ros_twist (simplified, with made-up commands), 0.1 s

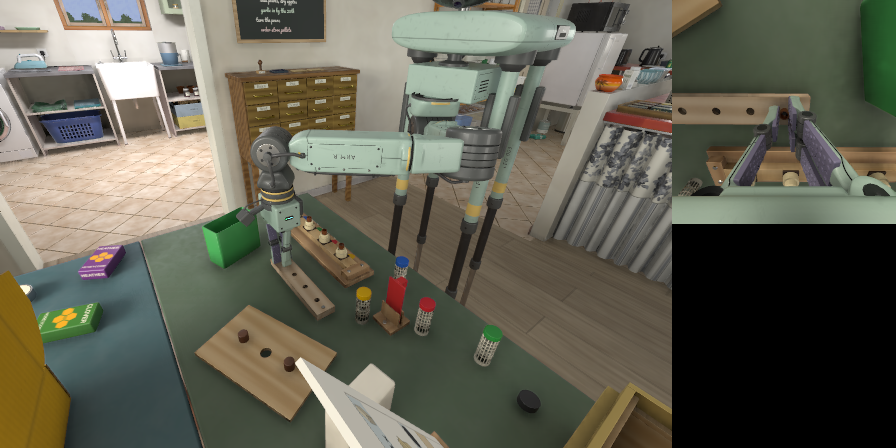R 756 -25 37, 0 0 -100, -19 -98 0, 10. Camera 1077 440 472, -61 -58 -53, -70 72 1

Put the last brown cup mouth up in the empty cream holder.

twist: {linear: {x: -0.005, y: 0.000, z: 0.025}, angular: {x: 0.00, y: 0.00, z: 0.00}}
gripper: {position: 0.007}
